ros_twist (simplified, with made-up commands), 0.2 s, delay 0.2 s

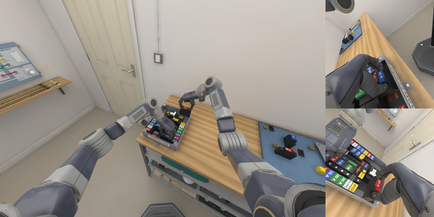R 651 -190 171, 0 0 -100, 50 86 0, 38, tips 15 18 124, 24 71 125, 7 72 125, -10 43 56, -22 42 51. L 502 -49 77, -1 -1 -100, 51 86 -1, 39, tips 15 -18 124, 24 -72 126, 6 -72 125, -10 -43 56, -22 -42 50. Base. Head -3 43. Camera 119 -6 672, 73 -4 -68, -5 -100 0

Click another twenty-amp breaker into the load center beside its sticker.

right_twist: {linear: {x: -0.001, y: 0.188, z: -0.007}, angular: {x: 0.00, y: 0.00, z: 0.00}}
right_gripper: {position: 0.024}
right_thumb: {thumb_x: 0.000, thumb_y: -0.025, thumb_z: 0.005}
right_index: {index_x: 0.001, index_y: 0.008, index_z: 0.003}
right_middle: {middle_x: 0.000, middle_y: 0.010, middle_z: 0.003}
right_ring: {ring_x: 0.000, ring_y: 0.000, ring_z: 0.000}
right_little: {little_x: 0.000, little_y: 0.000, little_z: 0.000}
left_twist: {linear: {x: -0.002, y: 0.000, z: 0.000}, angular: {x: 0.01, y: 0.01, z: 0.00}}
left_gripper: {position: 0.046}
left_thumb: {thumb_x: 0.001, thumb_y: 0.014, thumb_z: 0.000}
left_index: {index_x: 0.001, index_y: -0.017, index_z: 0.000}
left_middle: {middle_x: 0.001, middle_y: -0.014, middle_z: 0.001}
left_ring: {ring_x: 0.000, ring_y: 0.000, ring_z: 0.000}
left_little: {little_x: 0.000, little_y: 0.000, little_z: 0.000}
cmd_vel: {linear: {x: 0.000, y: 0.000}, angular: {z: 0.00}}
head: {pan: 0.00, tilt: 0.00}
